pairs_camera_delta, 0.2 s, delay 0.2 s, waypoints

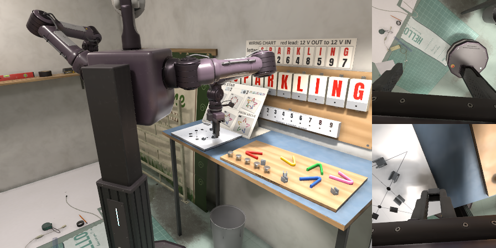R 158 48 1311, 6 94 33, 34 29 -89, 19. L -516 -229 1445, 5 94 33, 91 9 -40, 110. Base. Camera 571, -5 -94 -33

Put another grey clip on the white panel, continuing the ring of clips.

R: position x=-66 y=-14 z=+57 rotation rx=+0.5 ry=+10.7 rz=+4.0 grip=-19 | L: position x=+0 y=+0 z=+0 rotation rx=+0.0 ry=+0.1 rz=-0.1 | base forward=+0 left=+1 turn_left=+0.0
